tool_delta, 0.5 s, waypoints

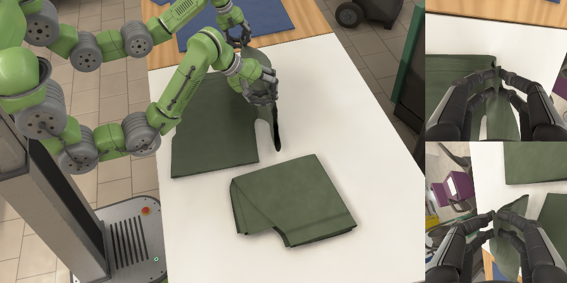R 58 812 865, 61 79 9, -78 61 -14, 0, tips 18 -7 144, 18 8 143, -18 9 143, -18 -8 143. L -15 924 1272, 28 96 5, 95 -28 16, 1, tips 19 9 145, 18 -8 143, -18 -8 143, -18 9 144. Base. Camera 1064, -10 75 65, 99 13 0

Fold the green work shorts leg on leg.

R500491506500500500500t500523486i500468479m500467478r500532479 L501510502500500500499t500475485i500533479m500533478r500466478 B489501499
